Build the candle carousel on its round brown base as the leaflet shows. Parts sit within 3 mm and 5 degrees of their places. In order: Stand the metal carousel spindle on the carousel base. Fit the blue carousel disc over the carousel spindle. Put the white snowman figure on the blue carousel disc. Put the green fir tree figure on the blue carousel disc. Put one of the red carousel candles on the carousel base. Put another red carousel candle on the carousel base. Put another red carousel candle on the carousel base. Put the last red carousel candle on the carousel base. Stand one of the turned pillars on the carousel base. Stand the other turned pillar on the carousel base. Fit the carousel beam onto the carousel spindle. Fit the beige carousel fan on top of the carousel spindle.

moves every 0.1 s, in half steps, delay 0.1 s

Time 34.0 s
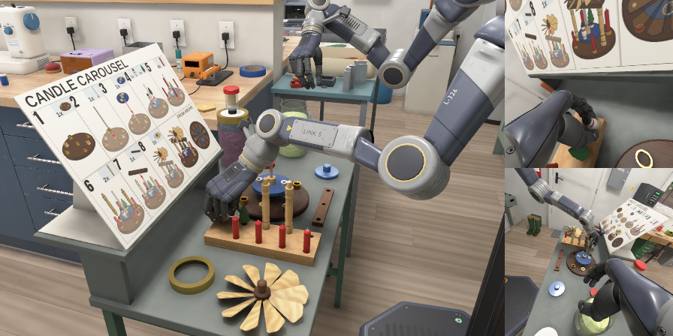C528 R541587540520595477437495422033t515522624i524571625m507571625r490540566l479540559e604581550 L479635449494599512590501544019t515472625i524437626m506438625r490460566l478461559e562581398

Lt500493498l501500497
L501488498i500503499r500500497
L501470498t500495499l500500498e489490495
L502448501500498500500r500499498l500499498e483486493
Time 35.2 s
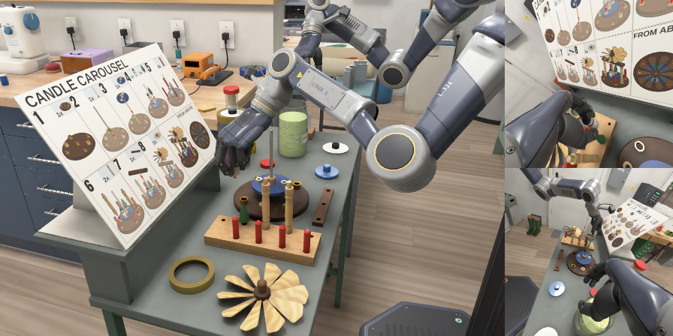C528 R541587540520595477437495422033t515522624i524571625m507571625r490540566l479540559e604582550 L489606451494599509584500554017t515470625i524436625m506438625r490458558l478459553e557577397

L583530544497490497500e519518529
L571530561498492499500e504508541
L559528574498492499500e494502555
L548530577499492498500e489496565
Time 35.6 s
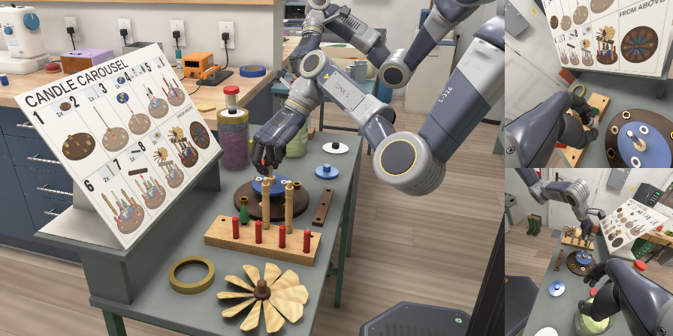C528 R541587540520595477437495422033t515522624i524571625m507571625r490540566l479540559e604581550 L508612462494600507580501561017t515470625i523436625m507438626r490458558l478459553e561582407

L540532575499492498500e488492567
L529536555499492498500
L514538523
L503530503500498500500
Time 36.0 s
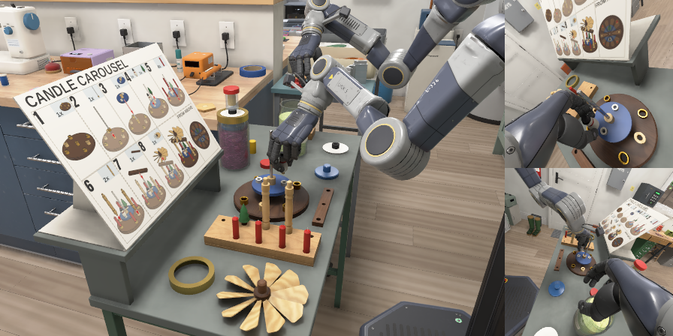C528 R541587541520595477437495422033t515522624i524571625m507571625r490540566l479540559e604582550 L515619476495600505576500565017t515470625i523436625m507438626r490458558l478459553e560581416

L501514496
hold
hold
hold
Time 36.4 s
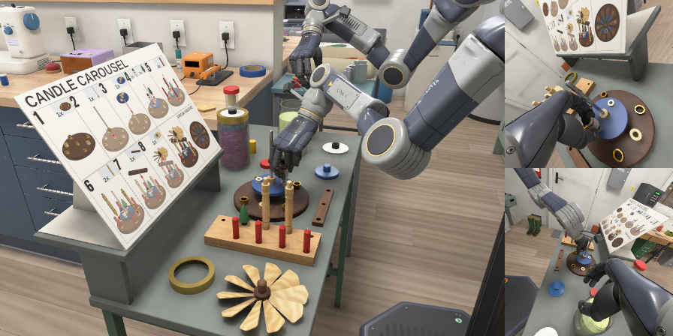C528 R541587540520595477437495422033t515522624i524571625m507571625r490540566l479540559e604582550 L516623476495600505575500566017t515470625i523436625m507438626r490458558l478459553e561582417

hold
hold
L501498496
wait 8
L503502497503500505500
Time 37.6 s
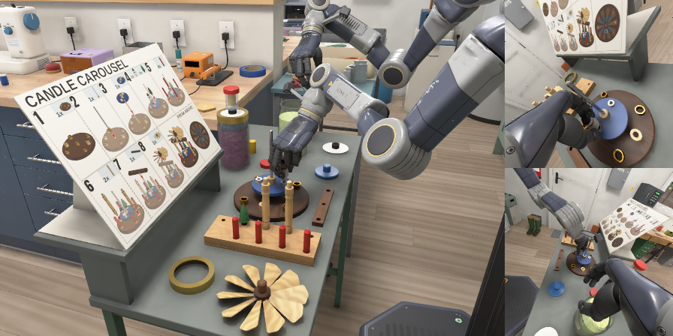C528 R541587541520595477437495422033t515522624i524571625m507571625r490540566l479540559e604582550 L516623476495600505575500566017t515470625i523436625m507438626r490458558l478459553e561582417

L505506497506500508500
L505510497
L502510499
L501512498
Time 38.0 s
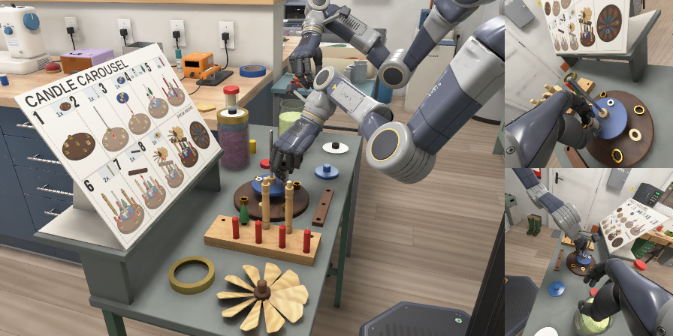C528 R541587540520595477437495422033t515522624i524571625m507571625r490540566l479540559e604582550 L516624476492599507575501566017t515470625i523436625m507438626r490458558l478459553e563583416

L501512498t501492498m499505497l500500499
L502508499
hold
hold
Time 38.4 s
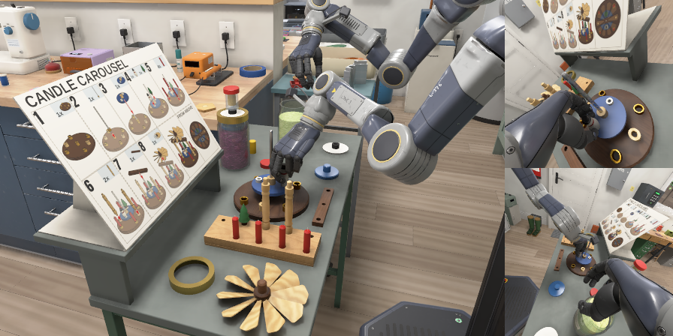C528 R541587541520595477437495422033t515522624i524571625m507571625r490540566l479540559e604581550 L516627476492599507575501566017t515470625i523436625m506439625r490458558l478459552e563584416

hold
Rt500495500i500506500m500506500 L501498498t500496499i500501500m500502499
L501496498t499500500i500501500m500500501
Lt500502500i500498500m500498500
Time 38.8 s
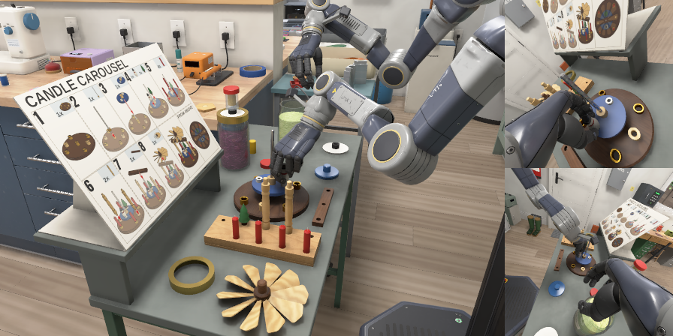C528 R541587541520595477437495422038t515520624i524574625m507573625r490540566l479540559e604582550 L516626476492599507575501566018t516470625i523436625m506439625r490458558l478459552e563584416

R500498492 L503494497t500503500i500497500m500497500
R493500467502504501500e506502500 L503470497t500504500i500496500m500496499
R486504437502508501500e515506500 L501442498t500507500i500493500m500492500r500500502l500500502
R480506415504510501500e511510493 L501426498500502500500i500496500m500493500r500500503
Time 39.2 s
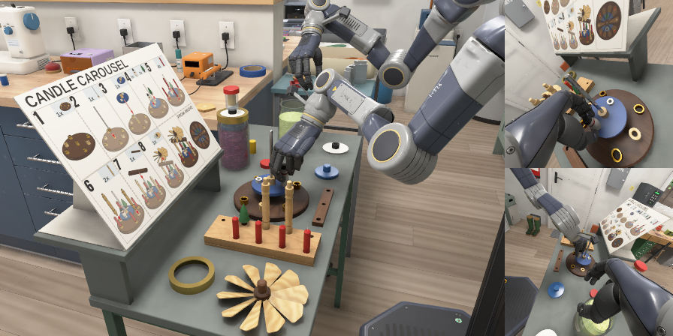C528 R540587538520595478436495423044t515518624i524577625m507576625r490540566l479540559e605582550 L516624476492599507575501566023t515473625i523433625m506436625r490458558l478459552e563583415

R478506401503510503500e500514479 L500424492498504499500i500497500r500501504l501501505
R477506397503512503500e495514469 L497436455497508497500r500500504
R475508396504512501500 L493452419497512497500m501499500l500500503
R475508396504512501500 L491466397497512497500r500500502l500500502e515508421
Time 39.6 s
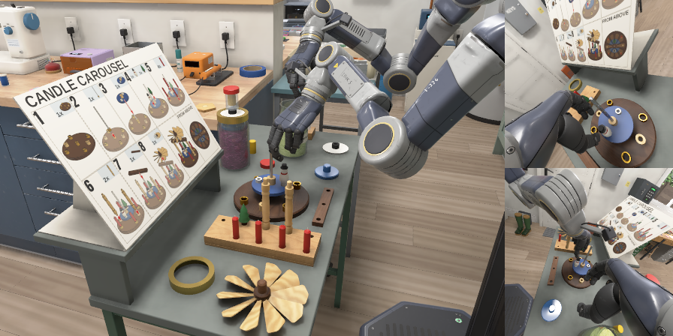C528 R534589515517596479429497429044t515518624i524577625m507577625r490540566l479540559e605585544 L515607470493600506578501562035t515479625i524429625m506429625r490459563l478460557e560581409

R474506398503512503500 L491474393497510497500r500500502e524508420
R467506400503512503500 L491478393497508497500e534510422
R462508405503512503500e464496466 L492480395495510496500r500501501l501500501e540508429
R454508409503512503500 L492480395495510496500r500501501e544506432
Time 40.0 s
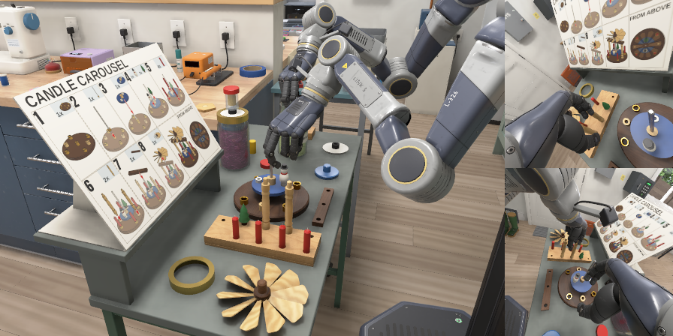C528 R527591493514597480423498436044t515518624i524577625m507577625r490540566l479540559e599585538 L513601446496600505583501556035t515479625i524429625m507428625r490458565l478460558e567583392

R449508412504512501500 L492480395497510497500l501501501e546502437
R444508416504514501500 L491482393496510499500r500501501e549500442
R439508419503514503500 L491486397496508499500e549498448
R436508422503512503500 L494498415497508497500
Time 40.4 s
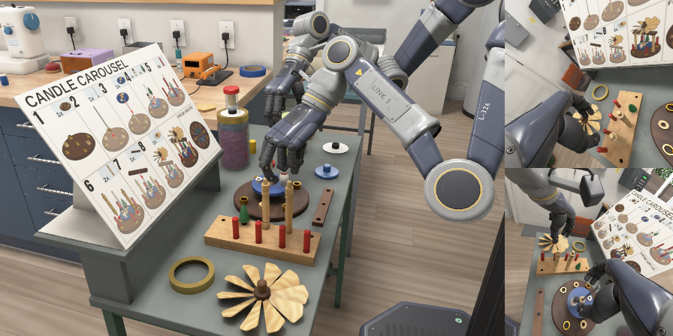C528 R515593473512598482418500443044t515518624i524577625m507577625r490540566l479540559e587580531 L511597423498600502587501549035t515479625i524429625m507428625r490460566l479461560e579584379

R433508423503512503500 L496508438497510497500
R433510425503512503500 L499508468
R434516428503512503500 L501502490498502499500
R441534434503514503500 L502498501
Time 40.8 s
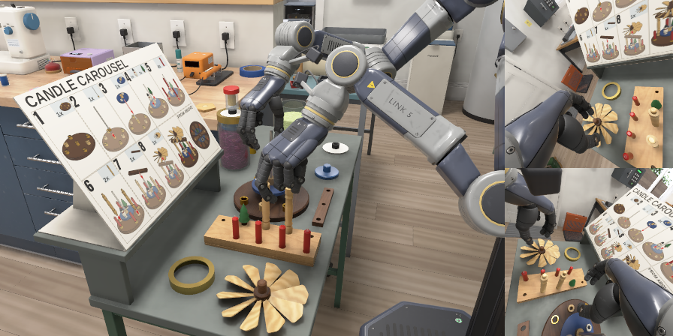C528 R502595458510598484414500449044t515518624i524577625m507577625r490540566l479540559e577574523 L510599412500600501590500544035t515479625i524429625m507428625r490460566l479461560e584584375

R450554445503516503500
R468576467503516503500
R489590488503514503500
R499584502503510503500
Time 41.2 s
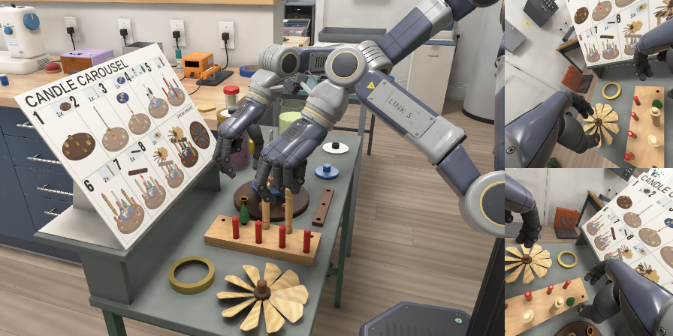C528 R491607445507599486409501459044t515518624i524577625m507577625r490540566l479540559e572568512 L509599411500600500590500544035t515479625i524429625m507428625r490460566l479461560e584584375

R503566505501508502500
R503536505
hold
hold
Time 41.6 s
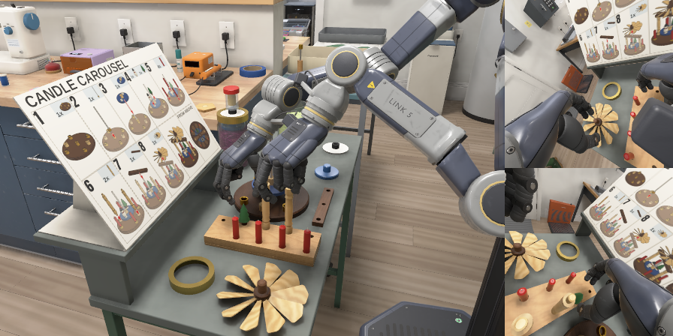C528 R490621445505599487407500464044t515518624i524577625m507577625r490540566l479540559e575572509 L510599411500600500590500544035t515479625i524429625m507428625r490460566l479461560e584584375

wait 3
L503498503
R501498502 L503498505
hold
hold
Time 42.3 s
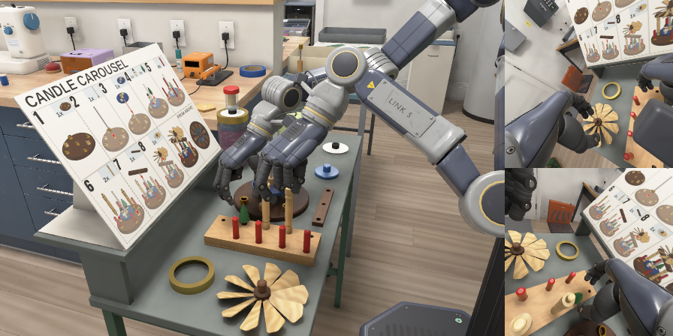C528 R490621445505599487407500464044t515518624i524577625m507577625r490540566l479540559e575572509 L510599412500600500590500544035t515479625i524429625m507428625r490460566l479461560e584584375

hold
R504522501t500506500i500495500m500495500
R504548501
R504556501t500506500i500495500m500495500
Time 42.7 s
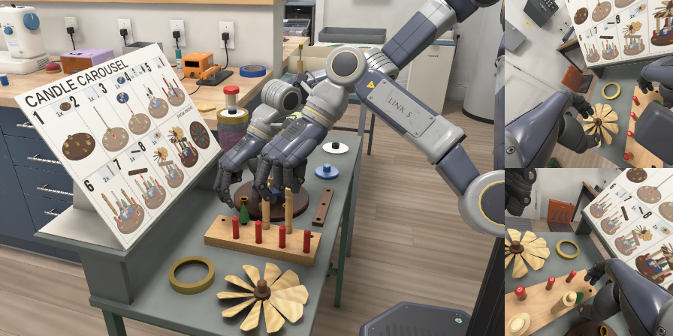C528 R490627446506599487407500464037t515522624i524573625m507573625r490540566l479540559e575572508 L510599412500600500590500544035t515479625i524429625m507428625r490460566l479461560e584584375

R503548503t500504500i500495500m500495500
R503530503t500504500i500495500m500495500
Ri500495500m500495500
Rt500504500i500495500m500495500
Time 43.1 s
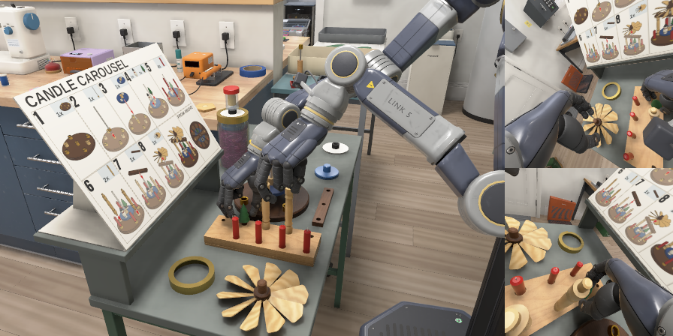C528 R490634446505599487407500464027t515526624i524568625m507568625r490540566l479540559e576572507 L509599412500600500590500544035t515479625i524429625m507428625r490460566l479461560e584584375

Rt500504500i500495500m500495500
Rt500504500i500495500m500495500
Rt500504500i500495500m500495500
Rt500504500i500495500m500495500
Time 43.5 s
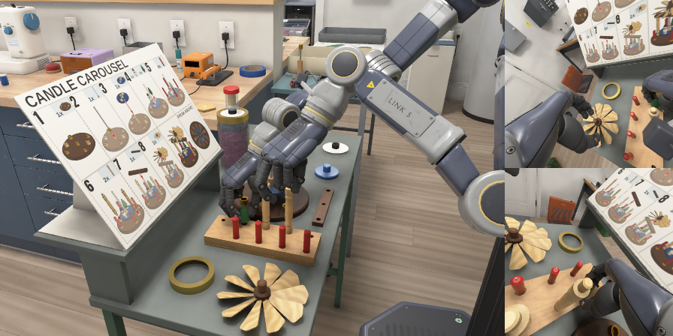C528 R490634446505599487407500464018t515530624i524563625m507562625r490540566l479540559e576573507 L510599412500600500590500544035t515479625i524429625m507428625r490460566l479461560e584584375

Rt500499500i499500500m500495500
Rt501504499i499498499m500499499
Rt501509497i499497498m499497498r500500498l500500498
Rt501508498m499498498r500500497
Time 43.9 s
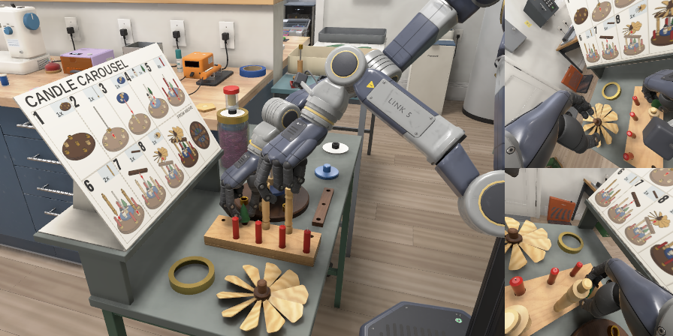C528 R490634446505599487407500464016t515530624i524561625m506560625r490540565l479540559e576573507 L509599412500600500590500544035t515479625i524429625m507428625r490460566l479461560e584584375

R504494501i499496499m500496498l500500497
R504476501502498501500i499495499r500500497
R501454502502494501500r500500497l500500498e490492514
R500434506501484502500m500496499l500500498e485486521
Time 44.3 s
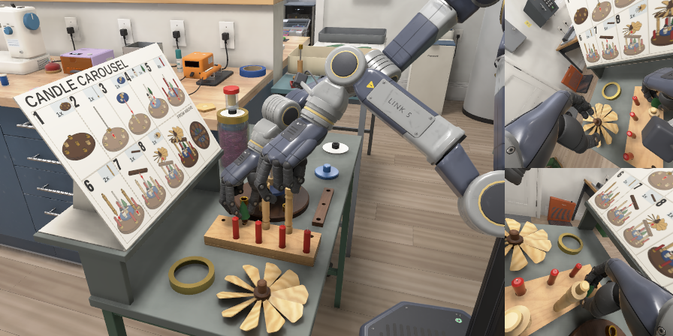C528 R490629446505599488407500462014t515531624i524561625m507560625r490540561l479540556e575572508 L510599412500600500590500544035t515479625i524429625m507428625r490460566l479461560e584584375

R497424518501476502500r500501498l500501498e482480524
R486434548502470501500t500507498r500501498l501501498e481478530
R476454580502468501500l500501498e481478536 L504500501
R485468598501468502500r499501498e491486545
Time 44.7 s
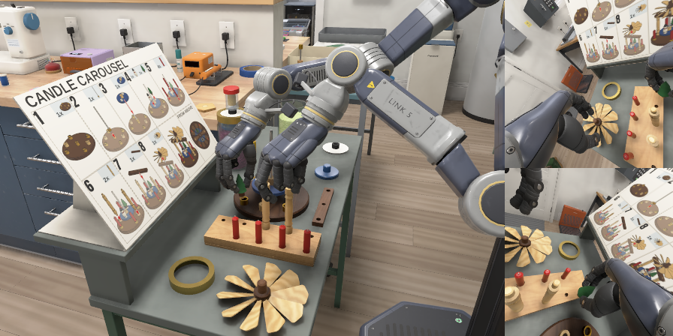C528 R488617453506599490416500446014t515531624i524561625m507559625r491541559l479541554e573569513 L510599412500600500590500544035t515479625i524429625m507428625r490460566l479461560e584584375

R507476602503466503500e503498553
R539482593503466503500
R562486579504468501500
R561508560504468501500
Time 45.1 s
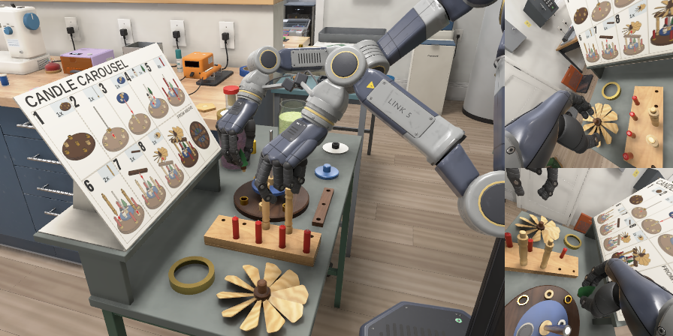C528 R493611476505600494434499425014t514531624i524561625m507559625r490542558l478541553e577572528 L510599412500600500590500544035t515479625i524429625m507428625r490460566l479461560e584584375

R548532542502470501500
R527546521502478501500
R508544507502488501500
R502526501
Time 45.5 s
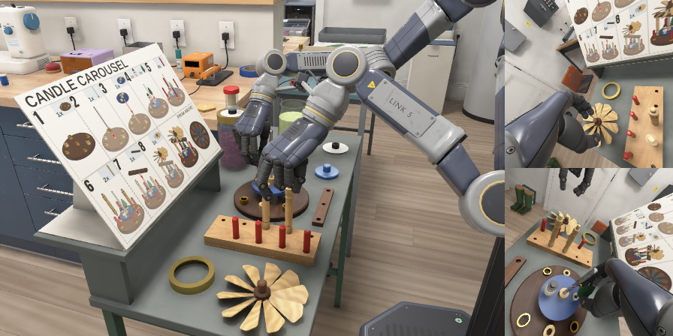C528 R499620482505600497447500415014t514531624i524561625m507559625r490542558l478541553e581575530 L510599412500600500590500544035t515479625i524429625m507428625r490460566l479461560e584584375

hold
hold
hold
hold
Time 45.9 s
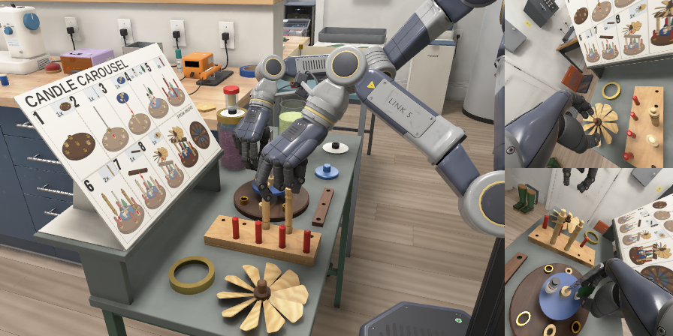C528 R499621481505600497448500415014t514531624i524561625m507559625r490542558l478541553e581575530 L510599412500600500590500544035t515479625i524429625m507428625r490460566l479461560e584584375

R502500501
hold
hold
hold
R504498501499500504500
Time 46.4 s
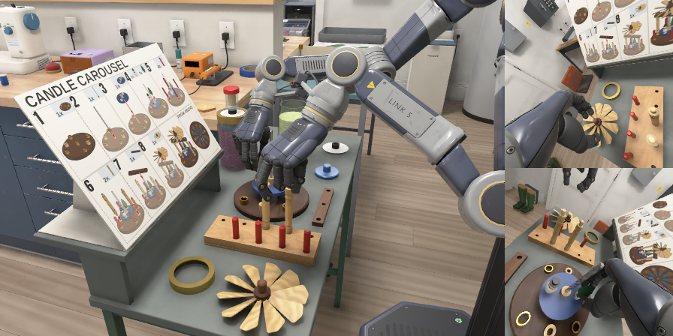C528 R499621481505600497447500415014t514531624i524561625m507559625r490542558l478541553e581575530 L510599412500600500590500544035t515479625i524429625m507428625r490460566l479461560e584584375

R504500501498500506500
R504502501498500508500
R504502501498500508500
R504502501500500508500
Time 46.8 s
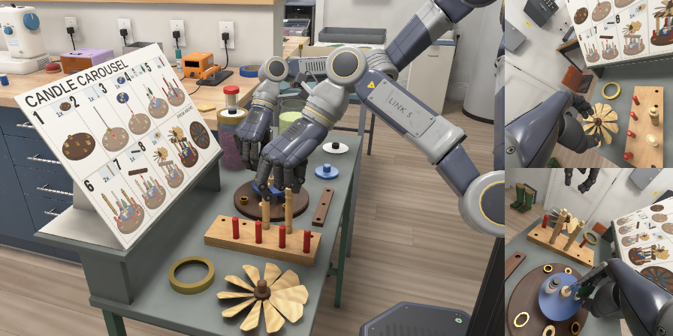C528 R499622481500600495448496415014t514531624i524561625m507559625r490542558l478541553e584578531 L510599412500600500590500544035t515479625i524429625m507428625r490460566l479461560e584584375

R502502501500500508500
R502506501
R504510501
R504512499
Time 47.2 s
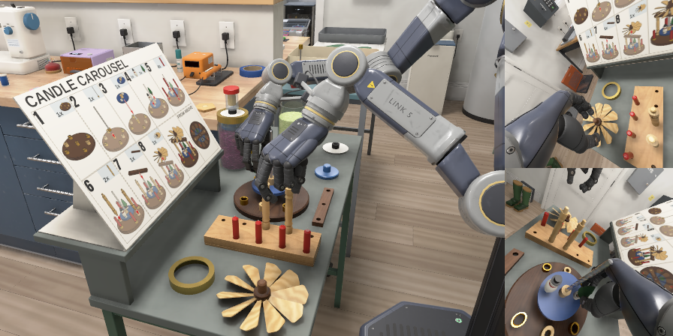C528 R499623482497600495448494415014t514531624i524561625m507559625r490542558l478541553e585579531 L510599412500600500590500544035t515479625i524429625m507428625r490460566l479461560e584584375

R502512501
R502506501499502502500
R504500501
R503498503500504500500
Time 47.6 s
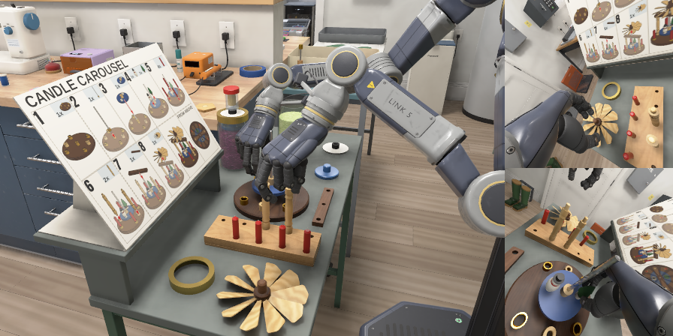C528 R499625481496600495447494415014t514531624i524561625m507559625r490542558l478541553e586580530 L510599412500600500590500544035t515479625i524429625m507428625r490460566l479461560e584584375

hold
R502498501500502500500
hold
hold
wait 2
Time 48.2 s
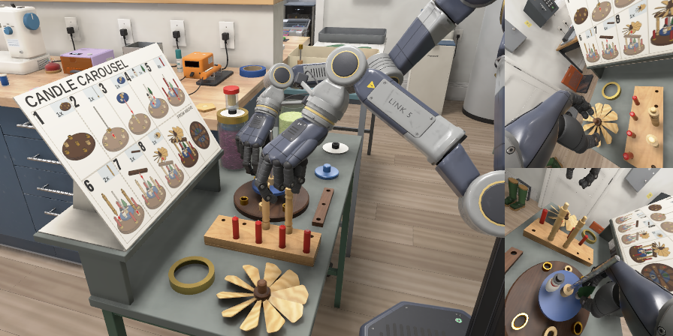C528 R499625482496600495446494416014t514531624i524561625m507559625r490542558l478541553e586580530 L510599412500600500590500544035t515479625i524429625m507428625r490460566l479461560e584584375

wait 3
Rt501503499i500498499m500499499 L516516509i500499500m500499500
Rt501500500i500499500m500499500 L530536517
Rt500499500i500502500m500502500 L543548523e552524520
Rt500497500i500503500m500503500 L548556527e561522520
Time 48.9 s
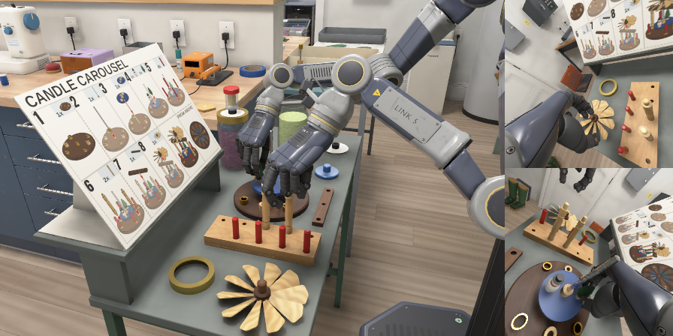C528 R499625482496600495446494416016t515530624i524561625m507560625r490542558l478541553e586580530 L514604414500600500590500544036t515479625i524428625m507428625r490460566l479461560e589587378

Rt500496500i500504500m500505500 L546560528e560516516
Rt500493500i500508500m500510500r500500502l500500502 L542560527e545506503
R502496499t500495500r500498503 L526554516e526498491
R502490499r500499506l501498503 L511544505e512496489
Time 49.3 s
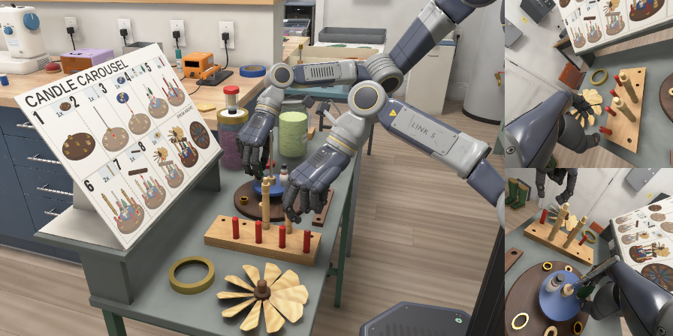C528 R500625481496600495446494416030t514524624i524569625m507569625r490541559l478541554e586580530 L523618420500600500590500544036t515479625i524428625m507427625r490460566l479461560e602590379

R502466501i500502500l501498503 L504524499e504498495
R501442502r500500504l501499504 L502506499
R501426502
R503422511r500500502l500500502
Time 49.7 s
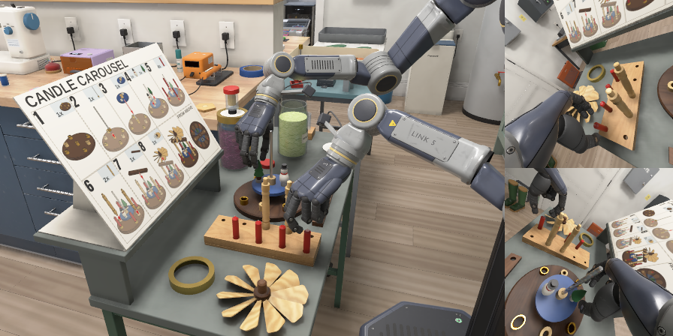C528 R499614482496600495446494416033t514523624i524571625m507571625r490540565l479539558e585578532 L523622420500600500590500544036t515479625i524428625m507427625r490460566l479461560e603589378

R502436549e491480529
R504456585e502486540
R518470599e519498541
R538478597
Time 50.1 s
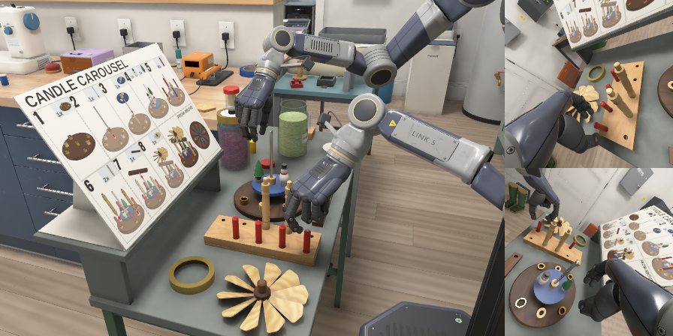C528 R501603497496600495445494416033t514523624i524571625m507571625r490540566l478539559e586576539 L523622420500600500590500544036t515479625i524428625m507427625r490460566l479461560e603589378

R560482585
R578482567
R577484548
R564488532
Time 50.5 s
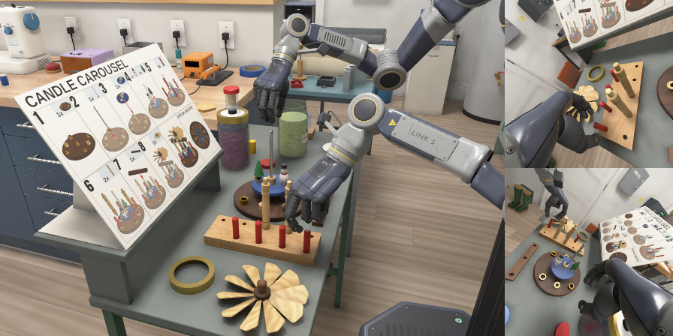C528 R513599512495600495445493417033t514523624i524571625m507571625r490540566l478539559e595580544 L523622420500600500590500544036t515479625i524428625m507427625r490460566l479461560e603589378

R537494515
hold
hold
hold
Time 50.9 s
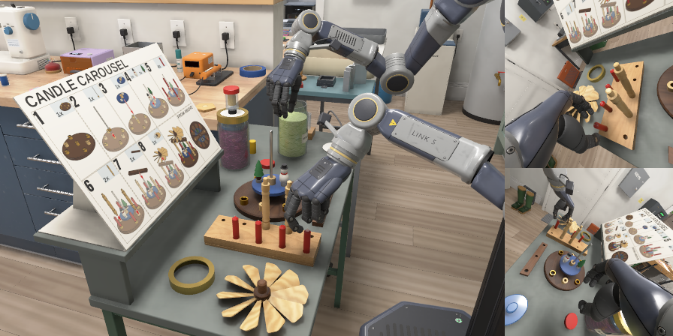C528 R520598515496600495445494416033t514523624i524571625m507571625r490540566l478539559e601583544 L523622420500600500590500544036t515479625i524428625m507427625r490460566l479461560e603589378

R502500499
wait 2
R502500499
L501500498
hold
L502498499
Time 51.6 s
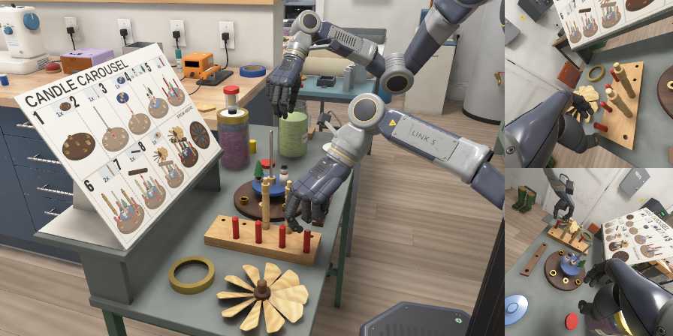C528 R520599514496600495446494416033t514523624i524571625m507571625r490540566l478539559e601583544 L523622420500600500590500544036t515479625i524428625m507427625r490460566l479461560e603589378

hold
L502508499t500494500i500504500m500505500
L502524501
L502532501t500494500i500504500m500505500
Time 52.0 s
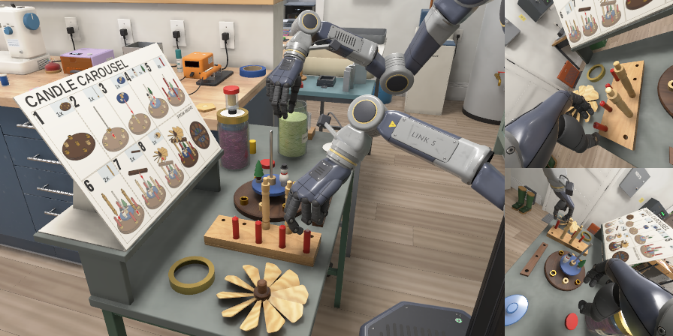C528 R520599514496600495446494416033t514523624i524571625m507571625r490540566l478539559e601583544 L523624420500600500590500544029t515475625i524430625m507431625r490460566l479461560e603589378

L502532499t500495500i500504500m500505500e490488478
L502522499t500495500i500504500m500505500e483486474
L502510499t500495500i500504500m500505500
Lt500495500i500504500m500505500
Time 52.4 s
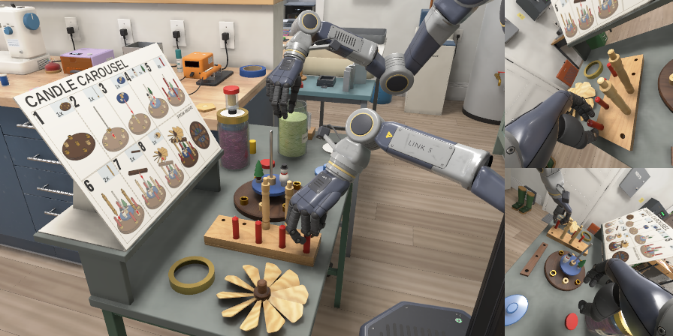C528 R520599514496600495446494416033t514523624i524571625m507571625r490540566l478539559e601583544 L523629420500600500590500544019t515470625i524435625m507436625r490460566l479461560e601587374

Lt500495500i500504500m500505500
L502498501t500495500i500504500m500505500
Lt499495500i500504500m500505500
Lt499498500i500504500m500501500
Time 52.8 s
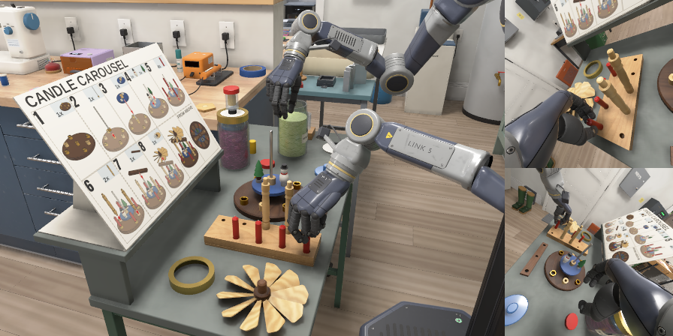C528 R520599514496600495446494416033t514523624i524571625m507571625r490540566l478539559e601584544 L523629420500600500590500544009t516464625i524440625m507442626r490460566l479461560e601587374

Lt499500499i500505500
Lt500496499i500501500m500502499
Lt501491497i500501499m499505498r500500499l500500499
Lr500500497l500500498
